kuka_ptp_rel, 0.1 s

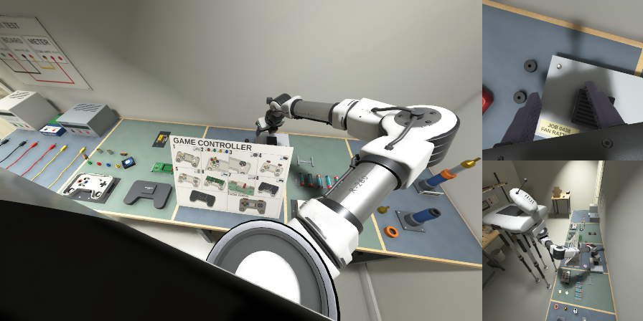R joints 38 108 -112 99 -82 44 17, 820 125 110, 30 26 -92, 68 -74 1, 55. Torso joints 676. Base. Head 21 54. Camera 239 25 658, 56 21 -80, 35 -94 0

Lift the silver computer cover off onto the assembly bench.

PTP_REL {A1 2.04, A2 -0.77, A3 0.86, A4 2.78, A5 -8.90, A6 1.17, A7 12.89}
GRIP(65.7)
